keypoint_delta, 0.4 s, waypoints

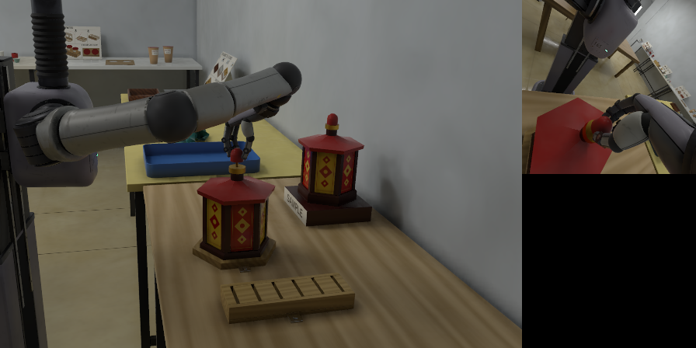R -42 323 1125, -5 100 -7, -84 -1 54, 22, tips 12 21 104, 17 56 105, 3 56 104, -10 50 102. Base. Camera 564, 1 31 95, 100 -4 0

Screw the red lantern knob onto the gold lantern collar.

R499502499489501510513501495t501512497i500492498m500497499r500500500 B500500500
